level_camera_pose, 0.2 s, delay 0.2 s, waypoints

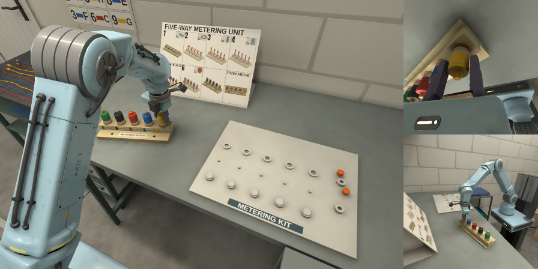R -158 521 614, 1 100 1, 81 0 -59, 37. Base. Camera 599, -4 70 71, 100 5 0
R460630404501600501581500441037 B500500500

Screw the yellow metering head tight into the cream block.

R460631405500600501594500467037
